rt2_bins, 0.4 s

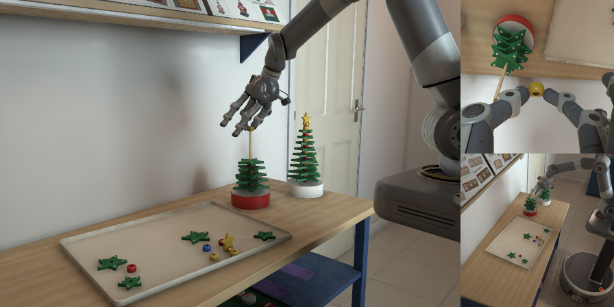R 681 76 323, 46 6 -89, -14 99 0, 18, tips 0 -23 176, 30 97 175, 0 18 178, -30 98 175. Base. Camera -318 916 482, 78 -59 -20, -60 -80 -1

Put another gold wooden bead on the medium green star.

0 177 88 145 128 128 127 250 128 128 128 128 130 127 128 129 128 128 129 127 128 128 128
